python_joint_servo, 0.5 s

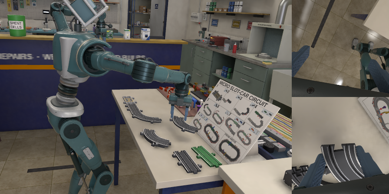R joints 97 78 -111 100 -91 76 -26, 413 -436 73, 0 0 -100, 74 -67 0, 57. L joints 13 129 -9 108 128 -85 8, 326 445 320, 0 0 -100, 0 -100 0, 110. Torso joints 432. Base. Camera -359 -1364 581, 49 81 -33, 86 -50 6
right.servo_j([1.692, 1.353, -1.934, 1.744, -1.589, 1.322, -0.451])
right.gripper.move(0.057)
left.servo_j([0.222, 2.246, -0.155, 1.877, 2.232, -1.481, 0.146])
left.gripper.move(0.110)
torso.move(0.432)
base.move(0.000, 0.000, 0.000)

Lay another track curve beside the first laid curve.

right.servo_j([1.759, 1.360, -1.862, 1.773, -1.556, 1.458, -0.801])
right.gripper.move(0.047)
